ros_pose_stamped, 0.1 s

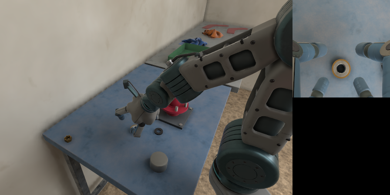R 558 -111 80, 56 -14 -81, -60 -74 -29, 68, tips 0 -43 158, 44 0 158, 0 44 157, -43 0 157. Base. Camera 212 233 534, 52 -62 -59, -76 -65 2
pose: {position: {x: 0.5584, y: -0.1107, z: 0.0804}, orientation: {x: -0.884, y: 0.355, z: -0.302, w: 0.044}}
gripper: {position: 0.0676}
thumb: {thumb_x: 0.0000, thumb_y: -0.0430, thumb_z: 0.1576}
index: {index_x: 0.0435, index_y: 0.0000, index_z: 0.1575}
middle: {middle_x: 0.0000, middle_y: 0.0436, middle_z: 0.1574}
ring: {ring_x: -0.0433, ring_y: 0.0000, ring_z: 0.1574}
base: {forward: 0.0000, left: 0.0000, turn_left: 0.000}

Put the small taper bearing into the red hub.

pose: {position: {x: 0.5581, y: -0.1116, z: 0.0804}, orientation: {x: -0.884, y: 0.355, z: -0.301, w: 0.045}}
index: {index_x: 0.0436, index_y: 0.0000, index_z: 0.1575}
middle: {middle_x: 0.0000, middle_y: 0.0432, middle_z: 0.1574}
ring: {ring_x: -0.0433, ring_y: 0.0000, ring_z: 0.1575}
